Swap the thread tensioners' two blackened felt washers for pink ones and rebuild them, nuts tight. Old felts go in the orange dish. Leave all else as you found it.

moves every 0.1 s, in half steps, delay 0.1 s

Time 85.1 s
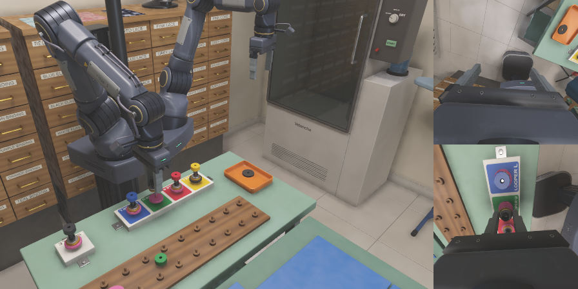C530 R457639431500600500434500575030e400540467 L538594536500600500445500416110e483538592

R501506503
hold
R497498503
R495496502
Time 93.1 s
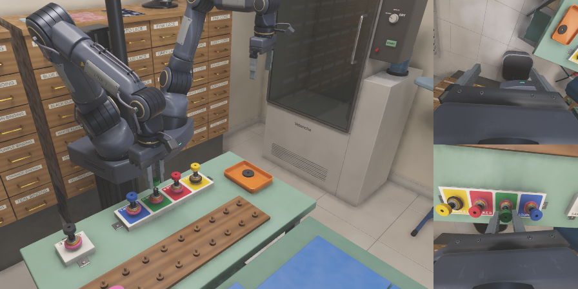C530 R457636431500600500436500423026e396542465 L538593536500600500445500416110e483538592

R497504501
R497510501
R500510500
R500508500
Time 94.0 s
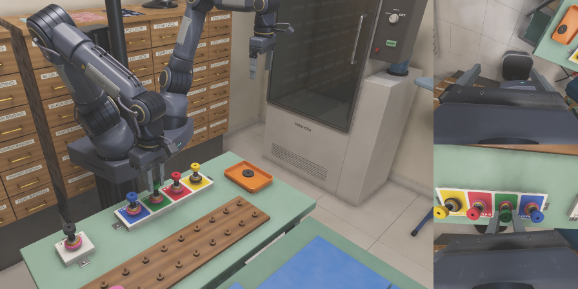C530 R457639431500600500436500423026e397542463 L538593536500600500445500416110e483538592

R499504502500588500500
R499504502500606500500
R499504502500606500500
R499504502500606500500
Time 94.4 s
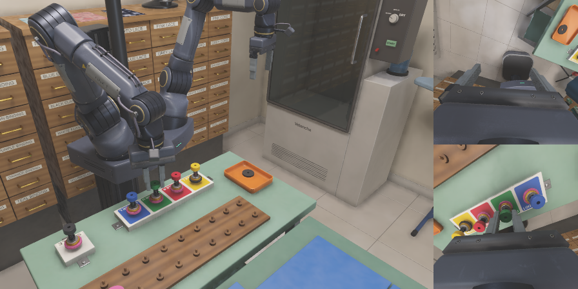C530 R457639431500600500403500474026e398542464 L538594536500600500445500416110e483538592

R499504502500610500500
R499502502500610500500
R499502502500608500500
R499502502500610500500
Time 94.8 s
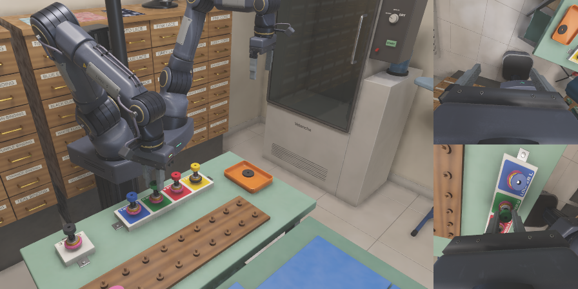C530 R457639431500600500414500551026e398541465 L538594536500600500445500416110e483538592

R499502502500608500500
R499502502500608500500
R499502502500608500500
R499502502500606500500
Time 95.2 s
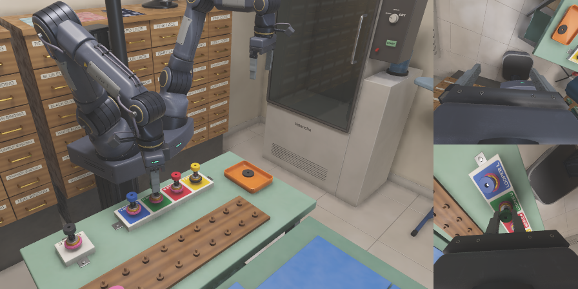C530 R457639431500600500477500597026e399541466 L538593536500600500445500416110e483538592

R499502502500608500500
R500502500500608500500
R500502500500610500500
R500502500500608500500
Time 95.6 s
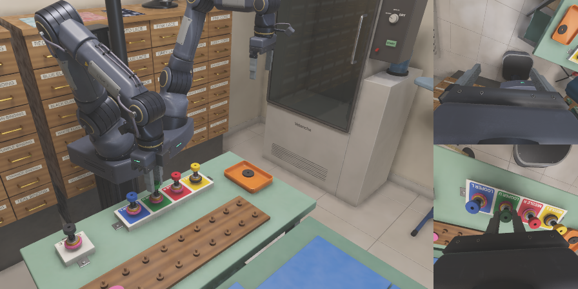C530 R457639431500600500554500584026e400540467 L538593536500600500445500416110e483538592

R500502500500608500500
R500502500500608500500
R500502500500608500500
R500502500500608500500
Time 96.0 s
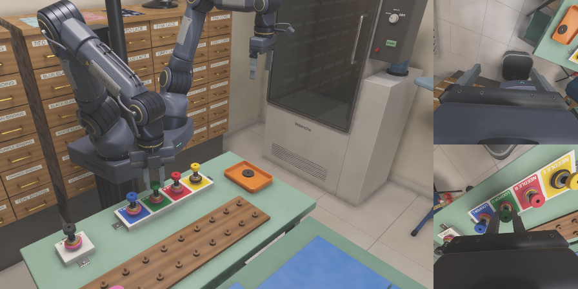C530 R457639431500600500598500520026e401540468 L538593536500600500445500416110e483538592

R500502500500608500500
R500502500500608500500
R500502500500610500500
R500502500500608500500
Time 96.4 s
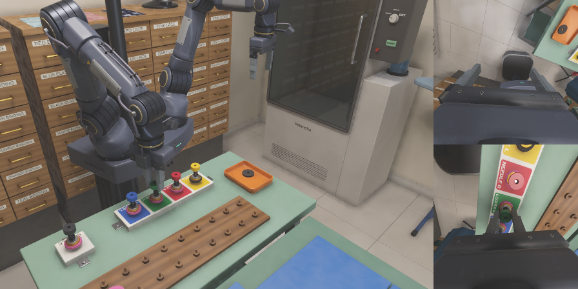C530 R457639431500600500583500444026e402539469 L538593536500600500445500416110e483538592

R500502500500608500500
R500500500500608500500
R500500500500608500500
R499498502500606500500
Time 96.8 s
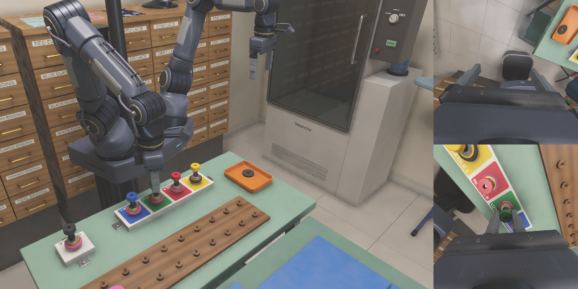C530 R457639431500600500517500401026e404539471 L538594536500600500445500416110e483538592

R499496502500602500500
R499496502500578500500
R499496502500552500500
R499496502500538500500e527494523
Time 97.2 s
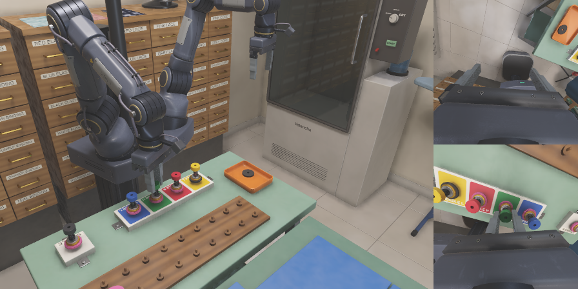C530 R457639431500600500454500411026e405538472 L538593536500600500445500416110e483538592

R499496502500534500500e552492545
R499496502500534500500e560494551
R499494502500532500500e558496548
R499494502500522500500
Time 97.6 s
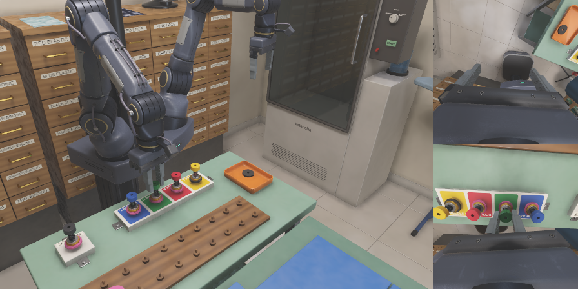C530 R457639431500600500432500427026e413537480 L538593536500600500445500416110e483538592

hold
Re506500505
hold
hold
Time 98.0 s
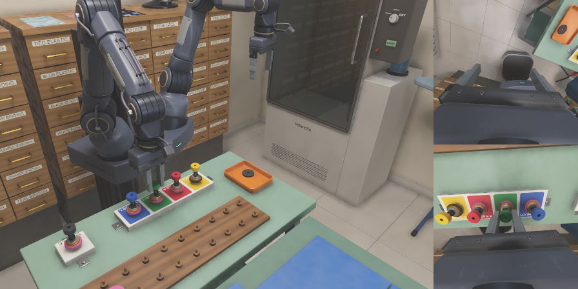C530 R457639431500600500428500431026e419537484 L538593536500600500445500416110e483538592

R499498502
R499500502500500500511e509502504
Re511502505
hold
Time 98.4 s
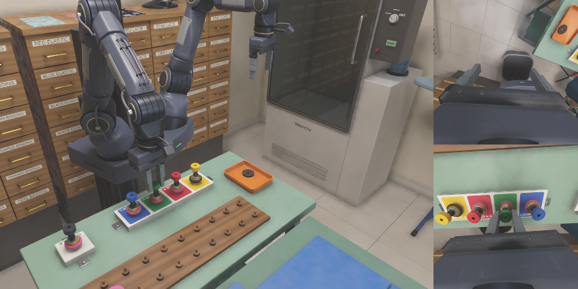C530 R457639431500600500428500431026e420537484 L538593536500600500445500416110e483538592

hold
hold
hold
R497500501500492500500
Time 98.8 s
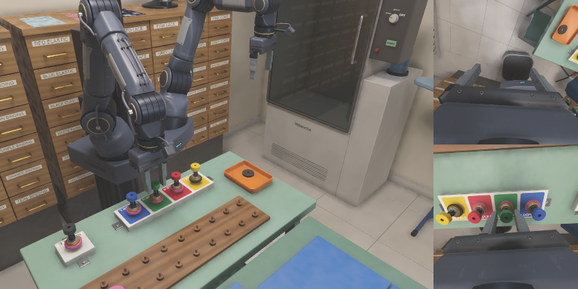C530 R457639431500600500428500431037e420537485 L538594536500600500445500416110e483538592

R497500501500456500500e500500500
R497498501500416500500
R497498501500396500500
R497498501500394500500
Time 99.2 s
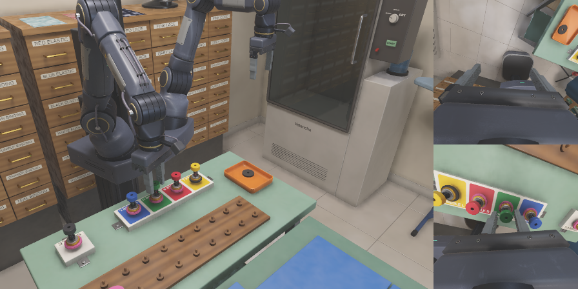C530 R457639431500600500462500407037e419537484 L538594536500600500445500416110e483538592

R497500501500394500500
R499500502500394500500
R499498502501396498500
R499498502500392500500
